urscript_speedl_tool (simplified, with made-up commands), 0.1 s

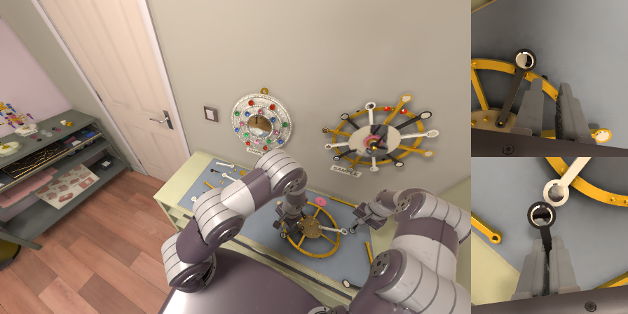R 561 738 294, 1 100 1, -61 0 79, 9. L 221 738 299, 0 100 0, -53 1 85, 19. Base. Camera 1607, 0 71 71, 100 0 0

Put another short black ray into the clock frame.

right: speedl(in_tool([0.225, 0.079, -0.009, 0.02, 0.00, -1.53]), a=5)
right: rq_move(255)
left: speedl(in_tool([0.073, 0.279, -0.006, 0.00, -0.05, -1.36]), a=5)
left: rq_move(205)
set_base([0.000, 0.000, 0.00])
